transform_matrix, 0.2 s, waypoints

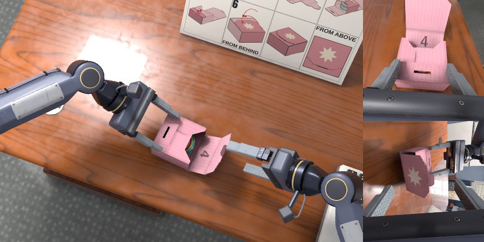R 470 -186 119, 20 87 -44, 10 43 90, 103. L 511 -6 66, -17 -80 -58, -98 21 0, 77. Base. Camera 139 -130 1294, 31 7 -95, 22 -97 0
right matrix: -0.974 0.101 0.200 0.470 0.224 0.432 0.873 -0.186 0.002 0.896 -0.444 0.119; gripper: 0.103
left matrix: -0.120 -0.978 -0.171 0.511 -0.568 0.209 -0.796 -0.006 0.814 0.002 -0.580 0.066; gripper: 0.077
base: 0.000 0.000 0.000

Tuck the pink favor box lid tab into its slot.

right matrix: -0.975 0.102 0.199 0.470 0.223 0.432 0.874 -0.186 0.003 0.896 -0.444 0.119; gripper: 0.063
left matrix: -0.118 -0.978 -0.172 0.511 -0.575 0.208 -0.791 -0.006 0.810 0.005 -0.587 0.062
